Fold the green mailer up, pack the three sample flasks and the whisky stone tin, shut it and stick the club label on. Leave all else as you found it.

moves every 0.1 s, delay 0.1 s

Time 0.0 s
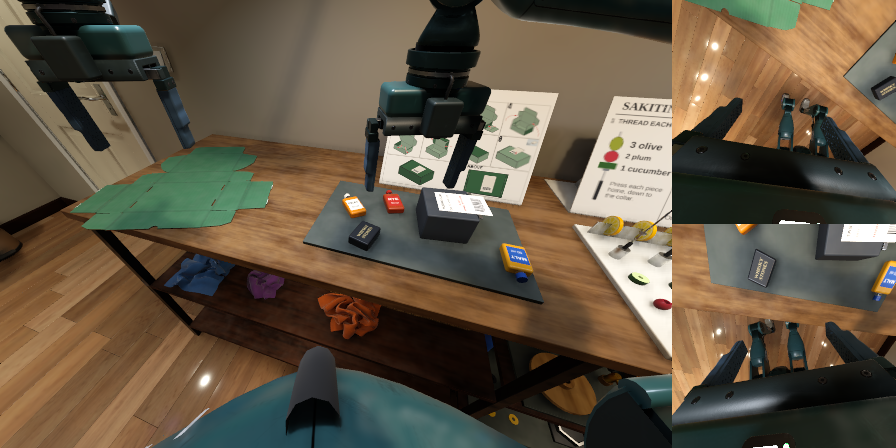C542 R529547323500600500600500508110e597503294 L432534329501600500600499508110e395494266

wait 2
B500502499
B501505498
B501508497
B502511496
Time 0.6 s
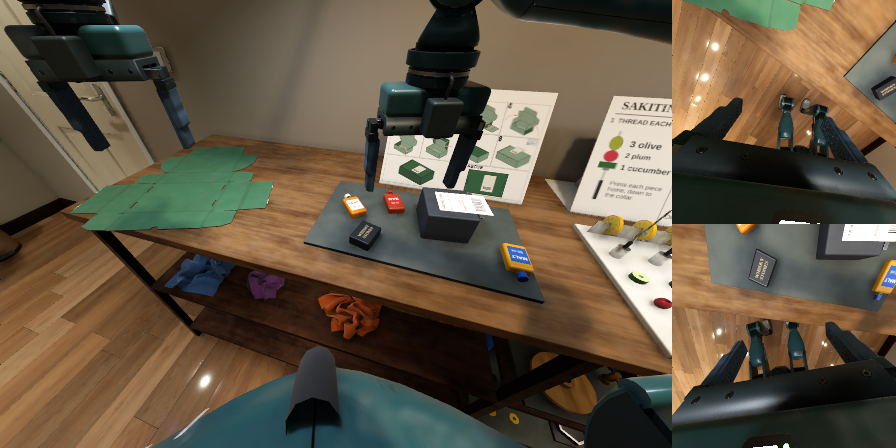C542 R529547323500600500600500508110e597503294 L432534329501600500600499508110e395494266

B502513495
B502515495
B502517494
B503519493
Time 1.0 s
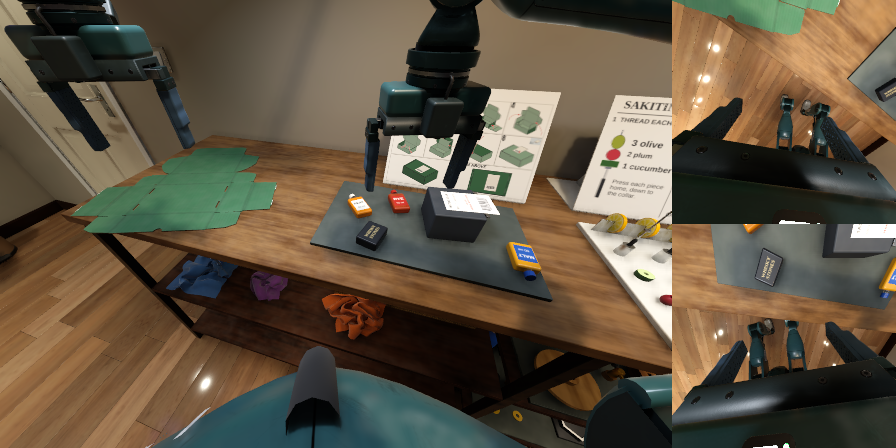C542 R529547323500600500600500508110e597503294 L432534329501600500600499508110e394494266

B503521492
B504523491
B504525490
B504527490
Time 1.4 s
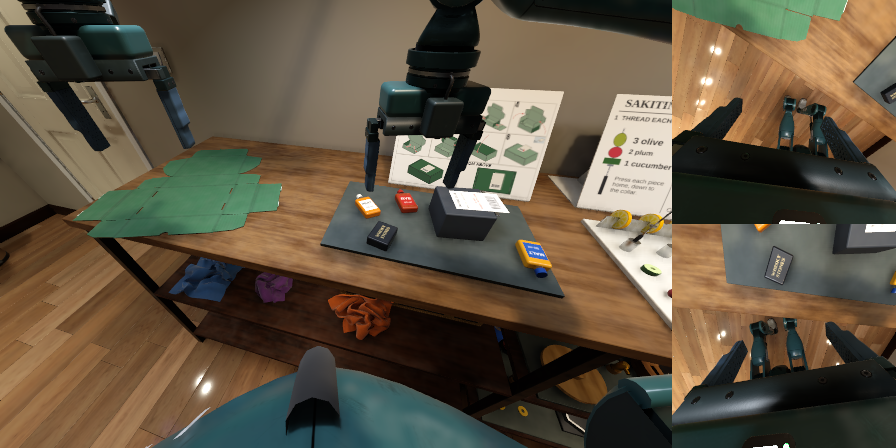C542 R529547323500600500600500508110e598503294 L432534329501600500600499508110e396494265

B504529489
B505531488
B505533488
B505534488
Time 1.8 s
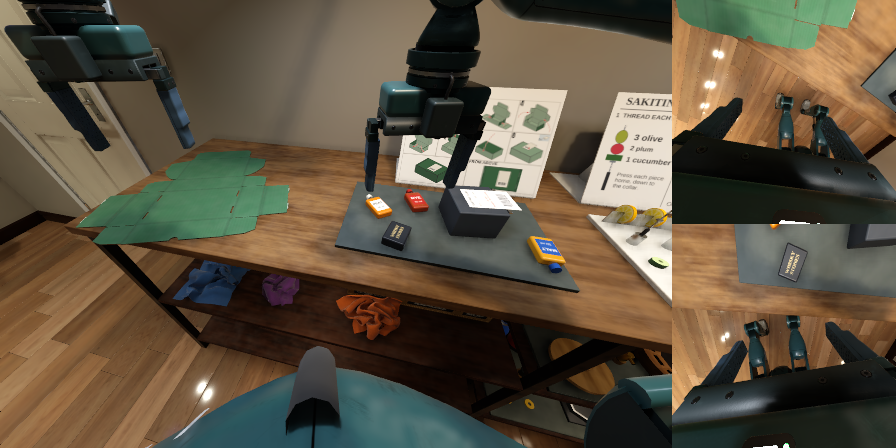C542 R529547323500600500600500508110e599503294 L432534329501600500600499508110e396494265

B506535487
B506536486
B506537486
B506537486
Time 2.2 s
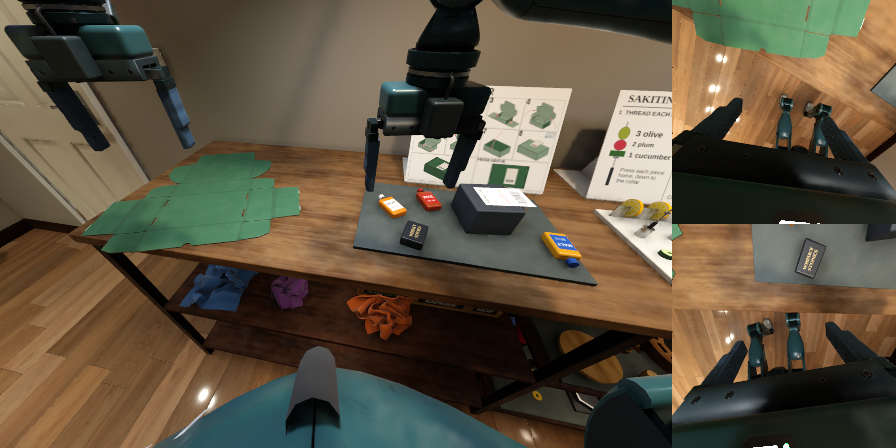C542 R529547323500600500600500507110e599503294 L432534329501600500600499508110e396494265

B506538486
B506539485
B506540485
B506540485
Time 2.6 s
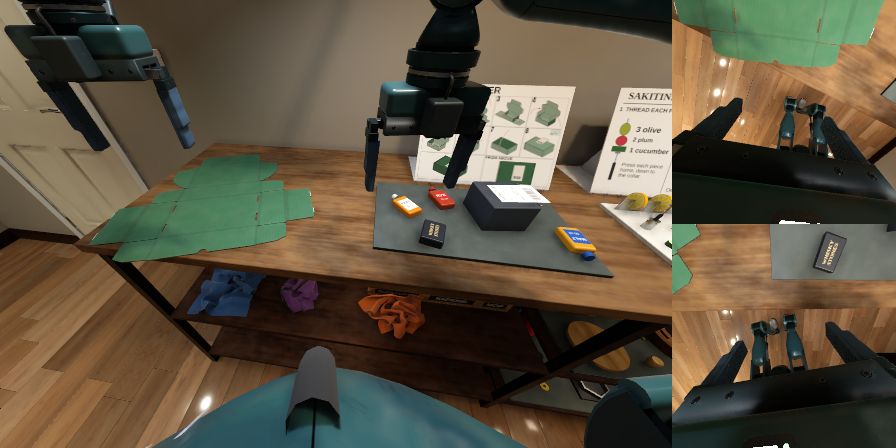C542 R529547323500600500600500508110e599503294 L432534329501600500600499508110e397494265

B506539485
B506539485
B506539485
B506539486
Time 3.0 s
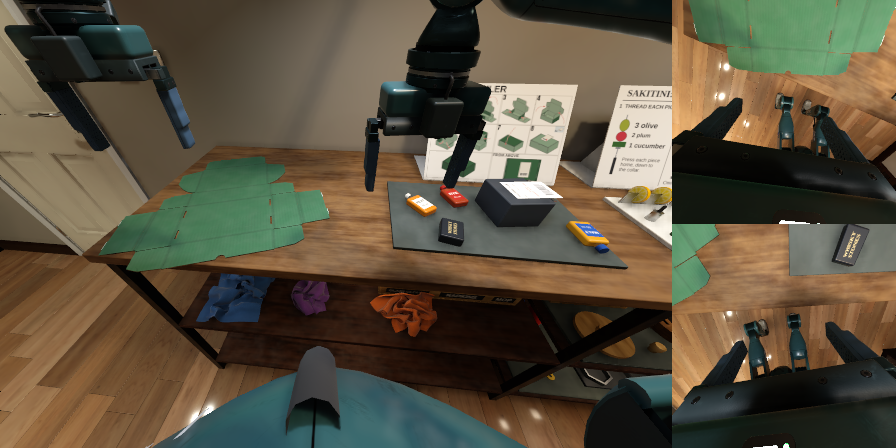C542 R529547323500600500600500508110e599503294 L432534329501600500600499508110e396494265

B506539486
B506538486
B506536486
B506535487
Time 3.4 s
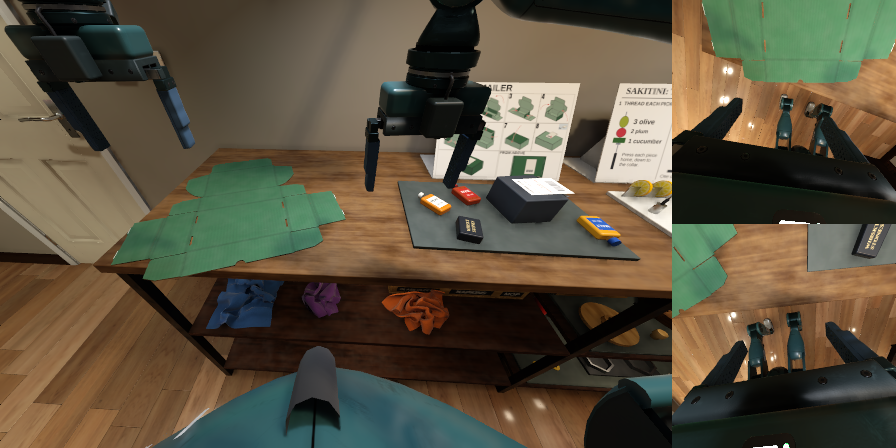C542 R529547323500600500600500507110e599503294 L432534329501600500600499508110e396494265

B506535487
B505534487
B505532488
B504530489
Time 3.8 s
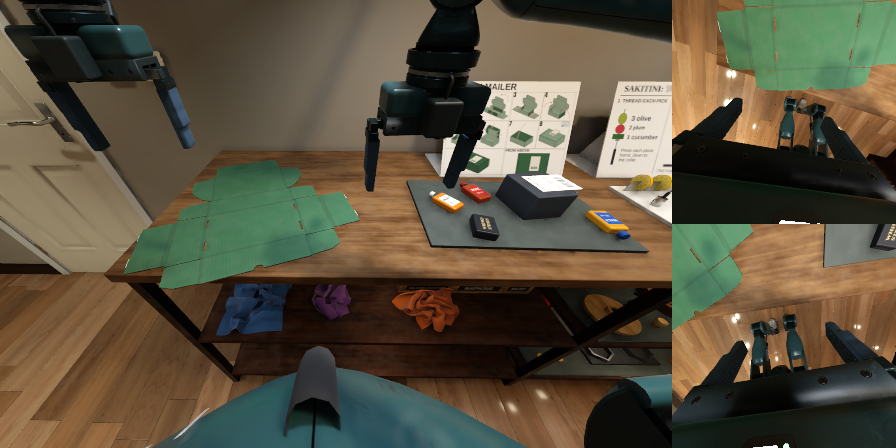C542 R529547323500600500600500507110e599503294 L432534329501600500600499508110e396494265

B504528489
B504526490
B504525491
B504523491
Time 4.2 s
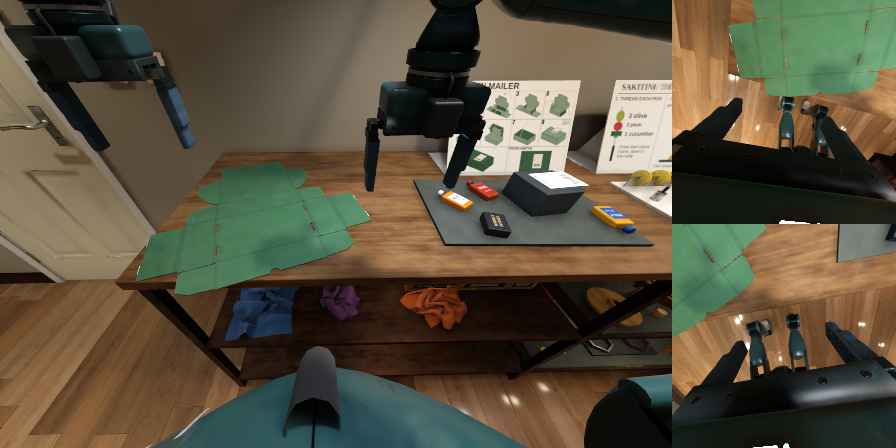C542 R529547323500600500600500508110e598503294 L432534329501600500600499508110e396494265

B503521492
B503518493
B502516494
B502514495
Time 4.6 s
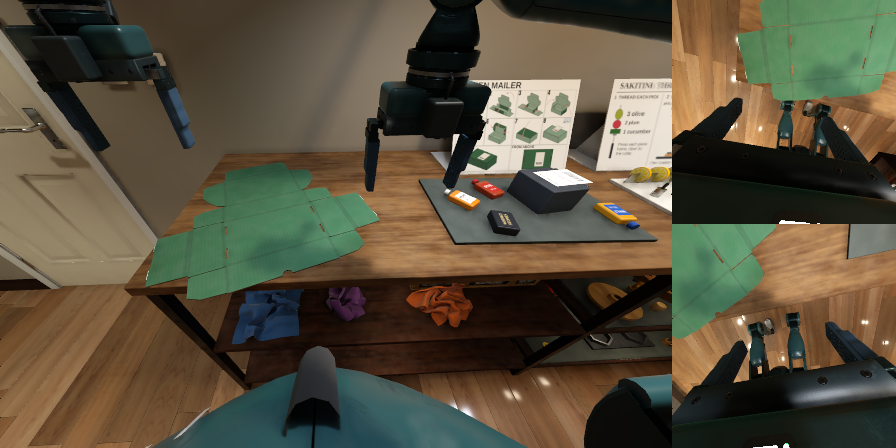C542 R529547323500600500600500507110e598503294 L432534329501600500600499508110e395494265

B502512496
B502509497
B501506497
B500504498
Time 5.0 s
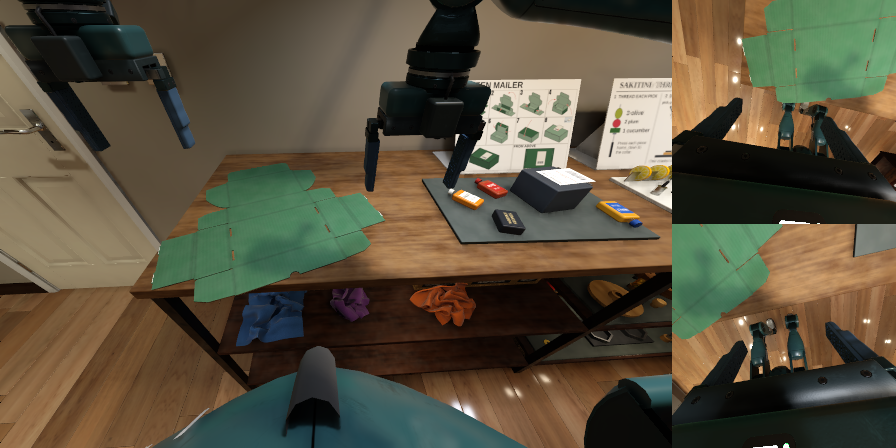C542 R529547323500600500600500507110e598503294 L432534329501600500600499508110e395494265

hold
hold
hold
hold
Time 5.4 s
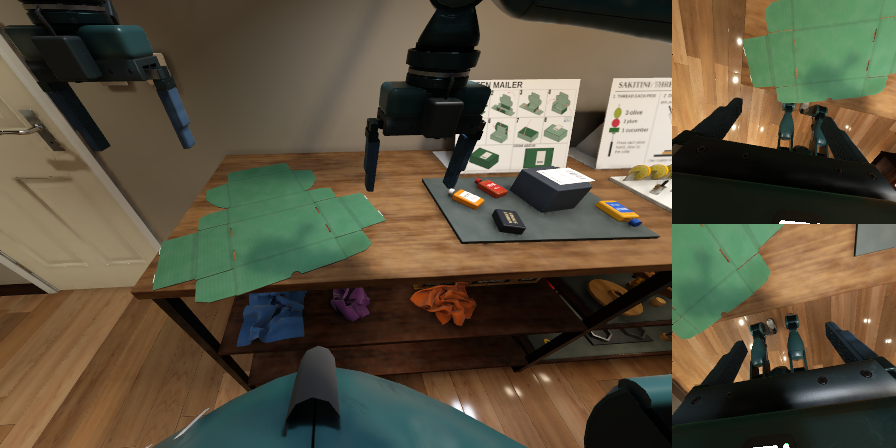C542 R529547323500600500600500508110e597503294 L432534329501600500600499508110e395494266

R500495500e500496500 L500496500e500496500
R500488500e500488500 L500488500e500488500
R500480500e500481500 L500480500e500481500
R500476500e499478500 L500476500e501478500
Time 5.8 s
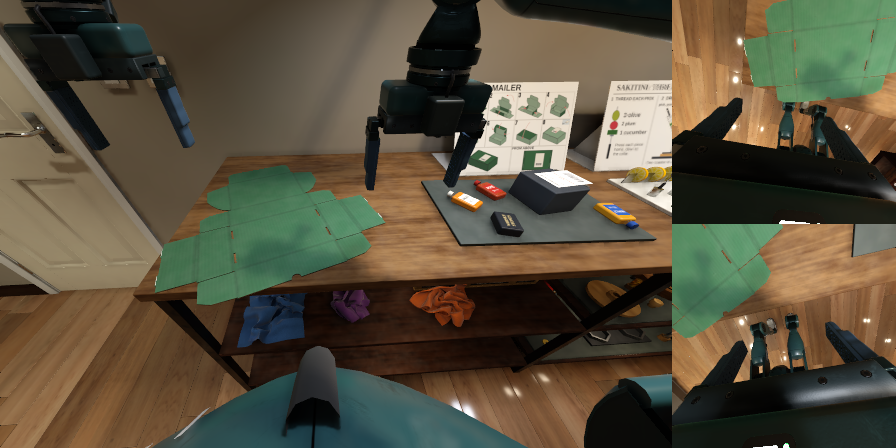C542 R529547323500600500600500507110e597504294 L432534329501600500600499508110e395495266

R500476500e499478500 L500476500e501478500
R500479500e500479500 L500479500e500479500
R500486500e501482501 L500485500e498482500
R500495500 Le498491500
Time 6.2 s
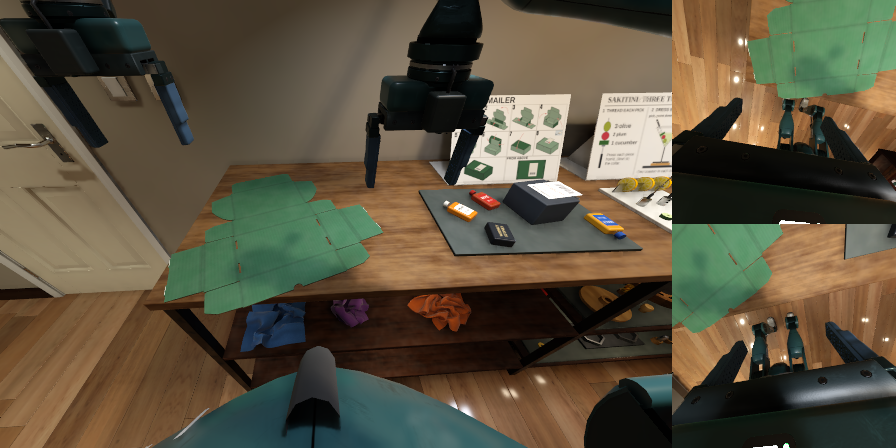C542 R529546323500600500600500508110e597504294 L432533329501600500600499508110e395494266

L500500500
hold
R500499500
hold
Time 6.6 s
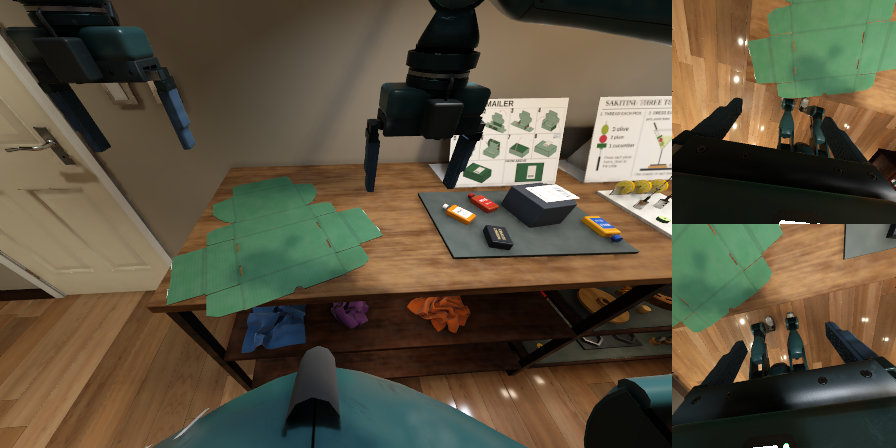C542 R529548323500600500600500507110e597503294 L432534329501600500600499508110e394494266

hold
L501501500500499499500
L504503500499498497500
L508506500498496495500
L512509500497494493500
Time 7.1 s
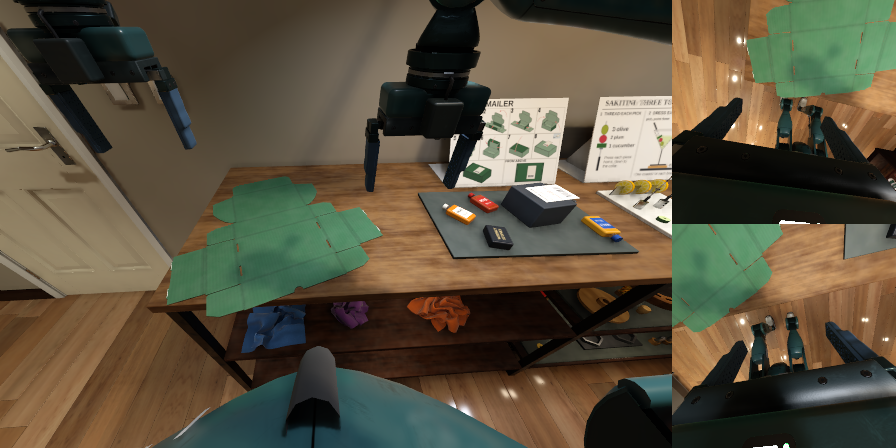C542 R529547323500600500600500508110e597503294 L433535329503600500600497509110e394494266

L516511500495492490500
L520513500494490487500
L524514499492487485500
L527514499490485484500
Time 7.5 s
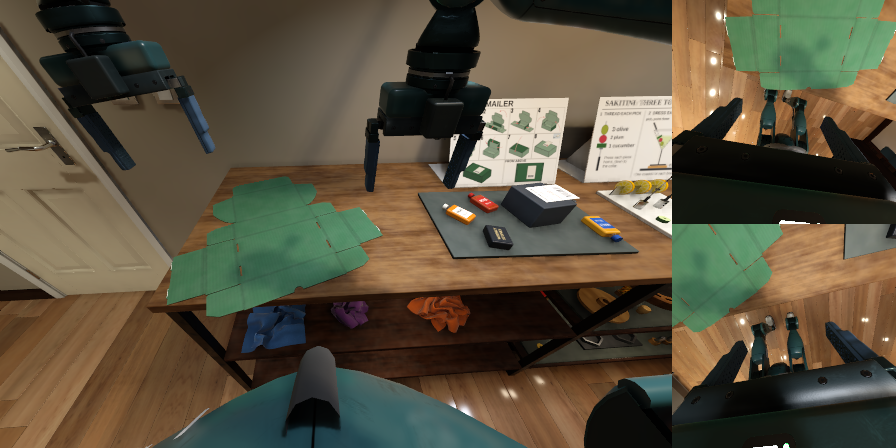C542 R529547323500600500600500508110e597503294 L440539329518598494596484522110e393497268

L530513499488482482500e496512507
L532512500484479480500e495514507
L533509501481476479500
L533506503477474478500
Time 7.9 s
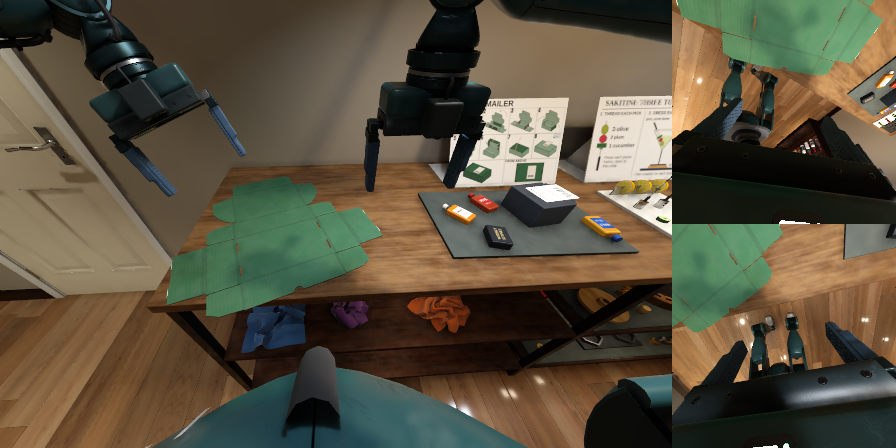C542 R529547323500600500600500508110e597503294 L453545329546588485579467551110e391503272

L532503506472472477500
L530501511468469477500
L526499516463468477500
L520498521458467477500
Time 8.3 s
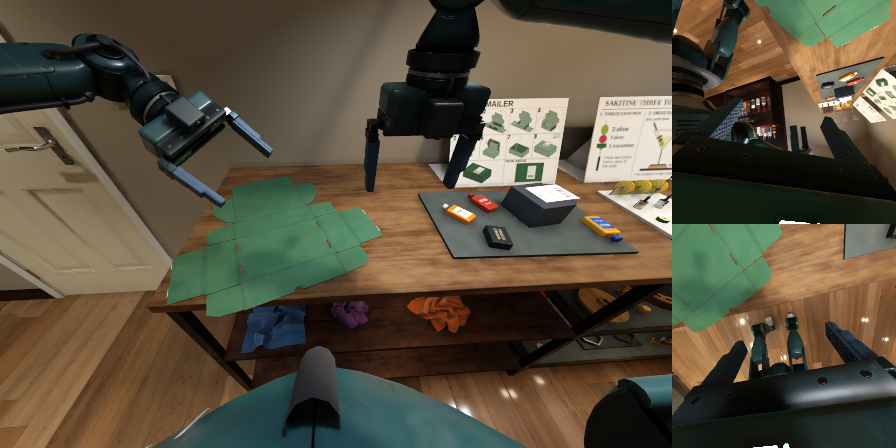C542 R529547323500600500600500508110e597503294 L467547332579559482538476589110e389512276

L513499528453467476500
L505503534449467476500
L496510540445468475500
L486519543441468474500
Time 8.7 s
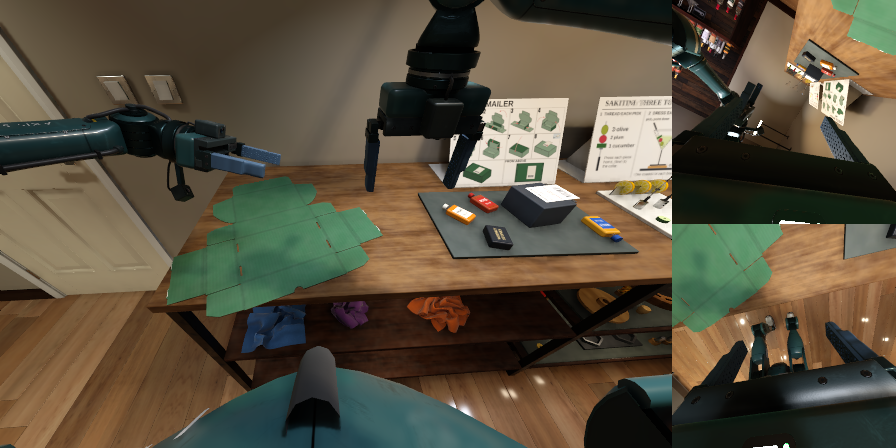C542 R529547323500600500600500508110e597503294 L473547344598518501492539592110e386524278

L477529546438468472500
L470538548438468471500
L466544550442467473500
L465539550451467480500
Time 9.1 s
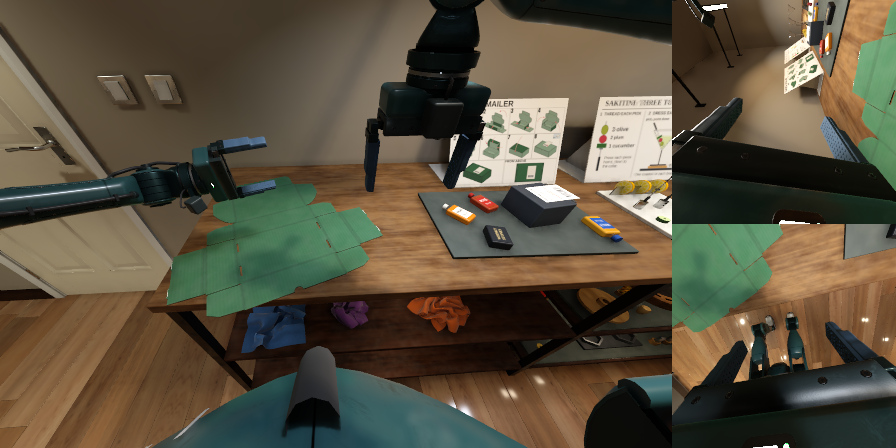C542 R529547323500600500600500508110e597503294 L464559364590496543496598518110e383537277

L470529545463470488500
L475518538472473495500
L478513531475476499500
L479511524476478499500
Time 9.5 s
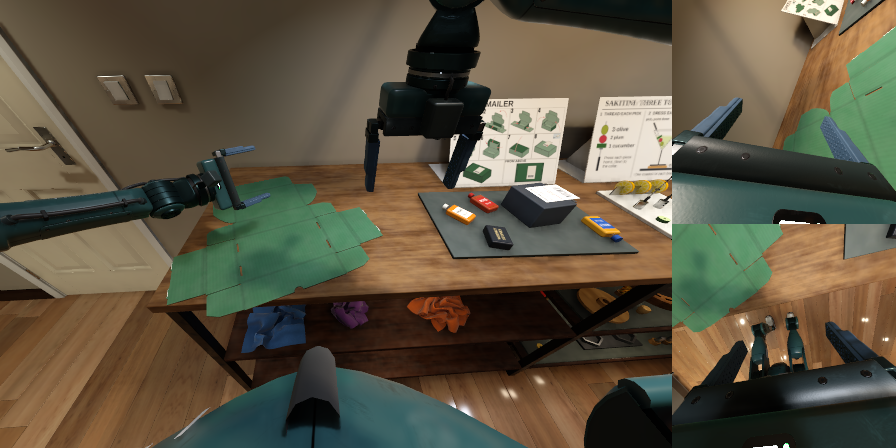C542 R529547323500600500600500507110e597503294 L450573383563515576524590463110e383540278

L478513517475478498500e506497507
L475515510474478496500e505499506
L472517504473477494500e504497504
L468516500473474491500e504497504
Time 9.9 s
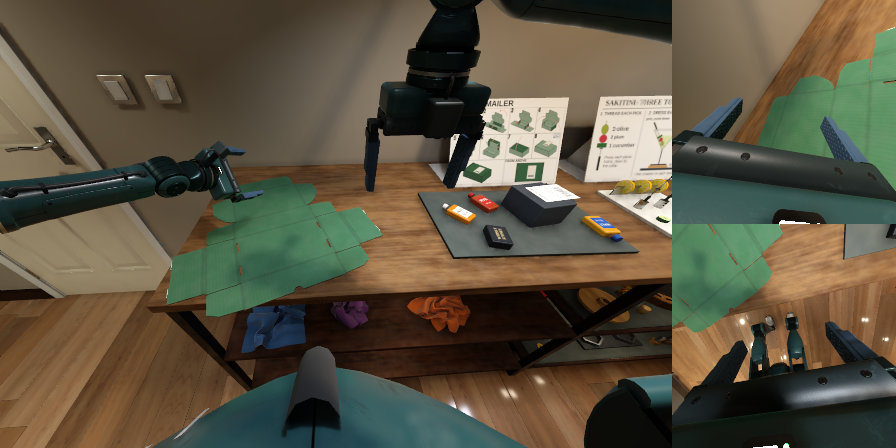C542 R529547323500600500600500507110e597503294 L440578390538544582543570443110e386538281

L467516494473472490500e503499503
L468516489474471489500e503502504
L469514485476471489500e503500504
L472512482477472490500e503499503
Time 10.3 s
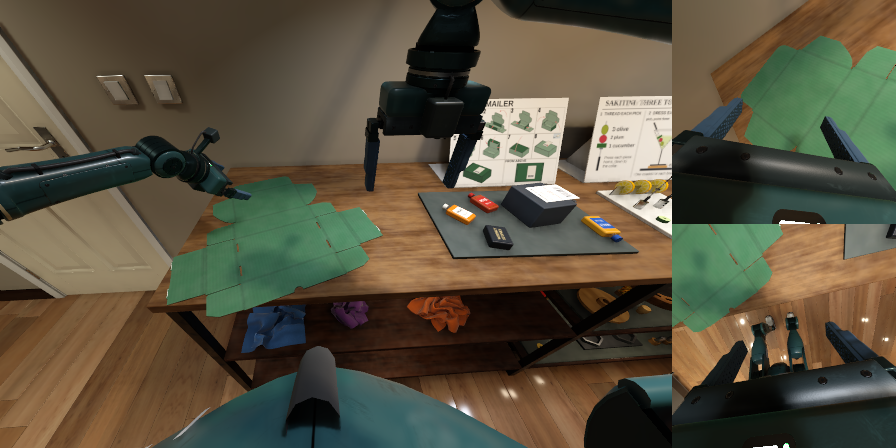C542 R529547323500600500600500508110e597503294 L426586388516571569576536446110e387538282

L476509479478472491500e503500503
L479507477480473492500e502502503
L481505476481474493500e502500502
L483504476482475494500e502501502
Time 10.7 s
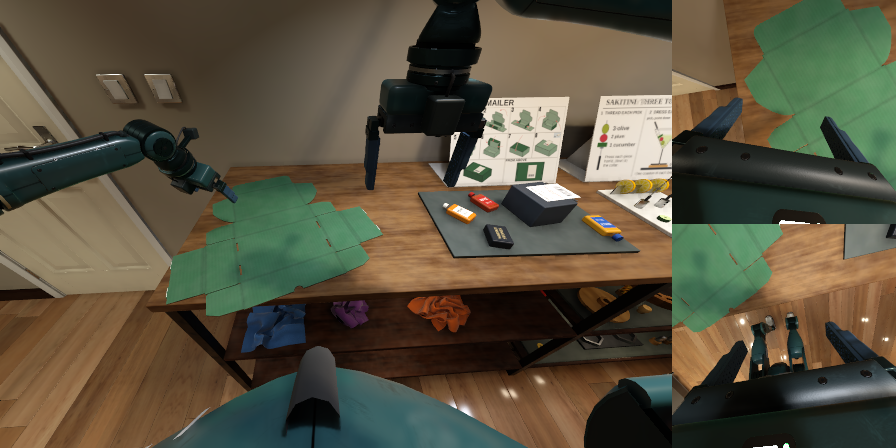C542 R529547323500600500600500508110e597503294 L416590379503588547597509476110e388538283

L487502477483477495500e503502503
L489501477485480496500e502501503
L491499478487482497500e501502502
L493498480488484498500
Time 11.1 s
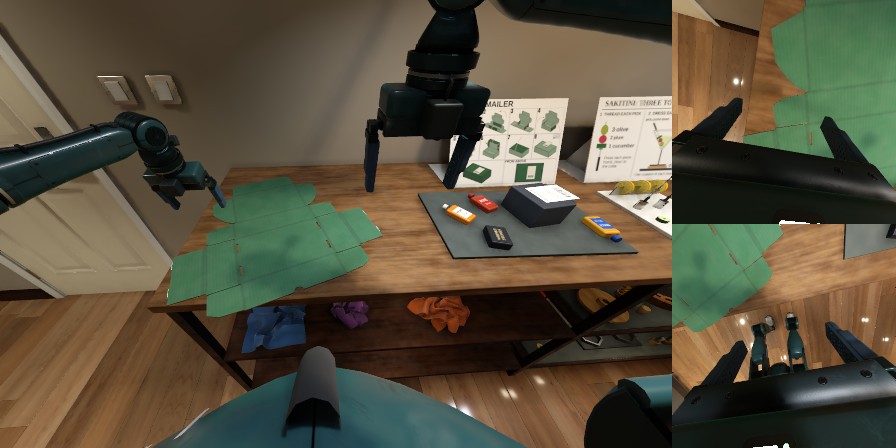C542 R529548323500600500600500508110e597503294 L409591368499597523599498510110e388539284

L494498483489486498500
L496497486491488498500
L497497488493491499500
L498498490494493500500
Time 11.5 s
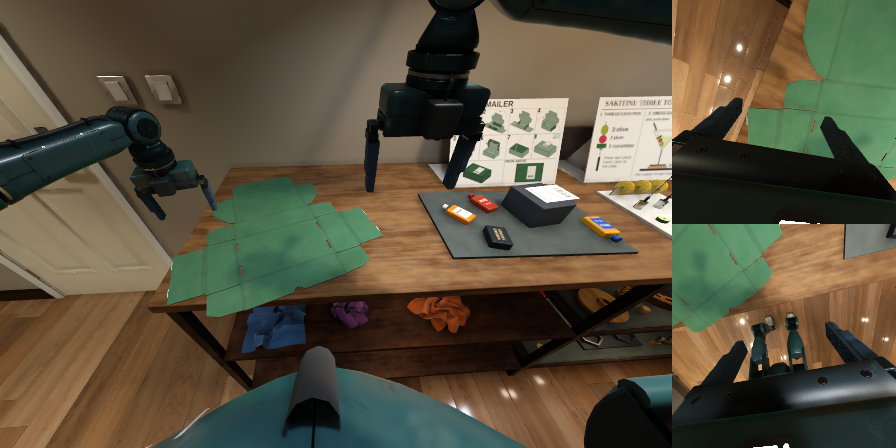C542 R529548323500600500600500507110e597503294 L407590361500600507595498532110e389538284

L498499493495495500500
L499499497
hold
L500500499500500500500
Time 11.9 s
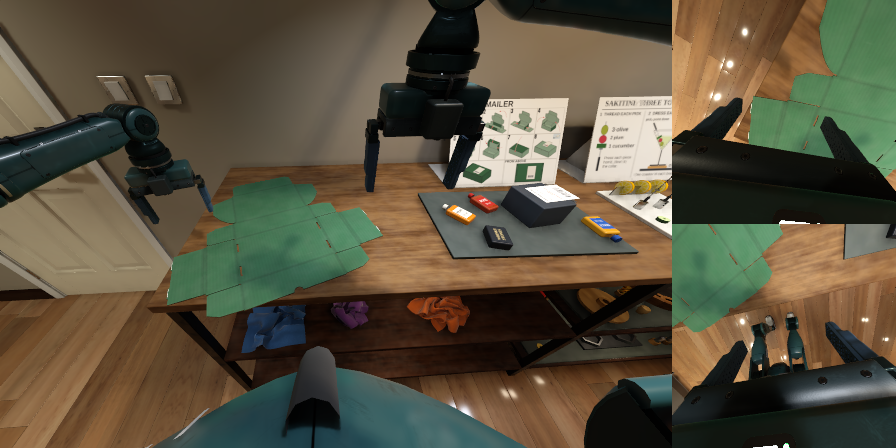C542 R529548323500600500600500507110e597503294 L406589357500600500592500540110e389538285

hold
hold
hold
R499502502500499500500
R497506509500498500500
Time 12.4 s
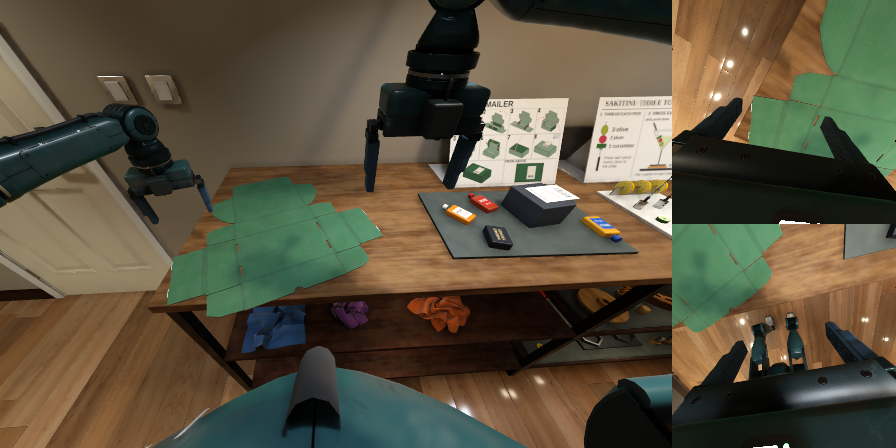C542 R529548323500600500600500508110e597503294 L406589357500600500592500540110e389538284

R495513520500496501500e494513512
R492521529501493502500e491521518
R491530535501491501500e488527521 L500500501
R491537538501490501500e486531522
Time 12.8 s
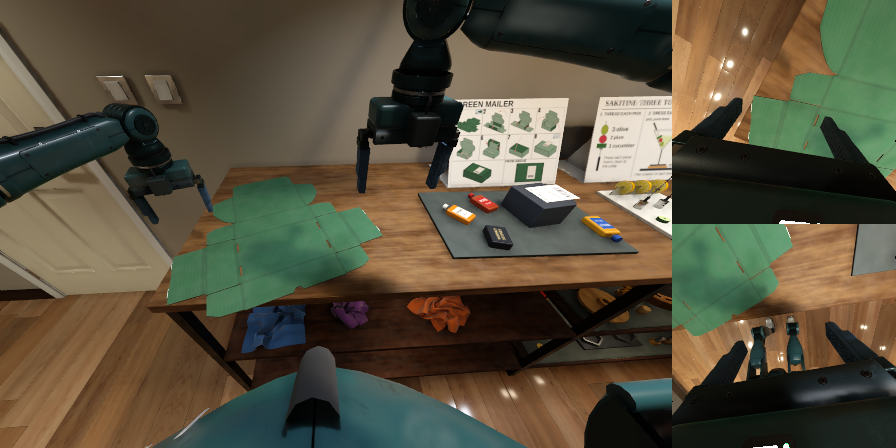C542 R526555333499600501599501516110e595508299 L406589357500600500592500540110e389538284

R492544539501489501500e486535521
R494548537501490500500e486538519
R496549531500490499500e486539516
R498546525500491499500e488535512
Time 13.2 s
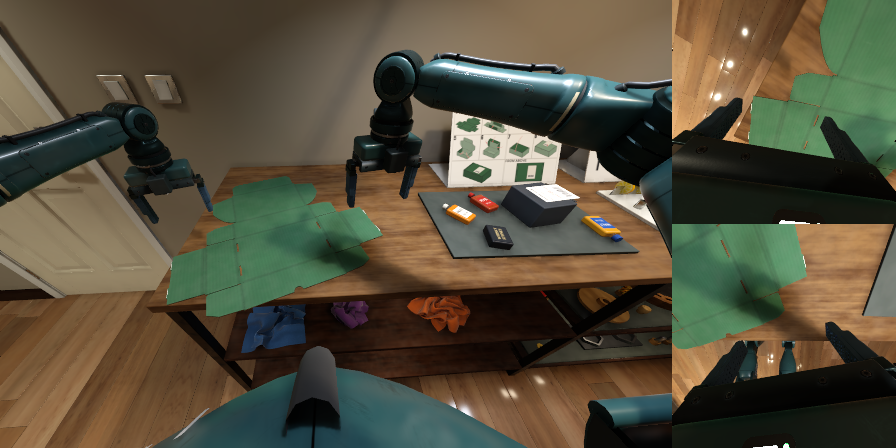C542 R523574349499600500595501531110e588523308 L406589357500600500592500540110e389538285

R499538518500493499500e492528507
R500527511500496499500e493520505
R500514505501498500500
R500505502501499500500
